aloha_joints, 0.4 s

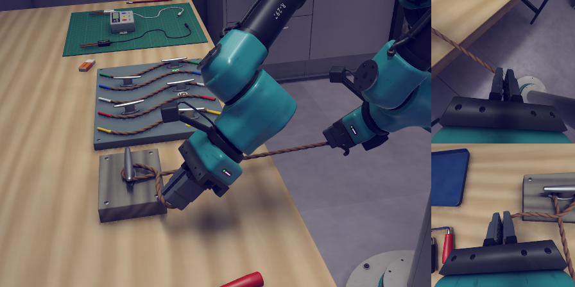R joints -22 70 50 111 -36 68, 859 99 916, 76 -6 -65, -8 -100 0, 6. L joints -7 38 118 77 23 41, 508 37 885, 24 -69 -68, -95 -32 0, 6. Camera 1045 661 1383, -35 -77 -54, -90 43 -3
[-0.131, 0.671, 2.061, 1.346, 0.399, 0.716, 0.07, -0.386, 1.219, 0.871, 1.944, -0.627, 1.179, 0.07]

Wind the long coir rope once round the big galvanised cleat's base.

[-0.175, 0.701, 2.060, 1.413, 0.387, 0.678, 0.00, -0.356, 1.417, 0.447, 2.142, -0.742, 0.927, 0.00]
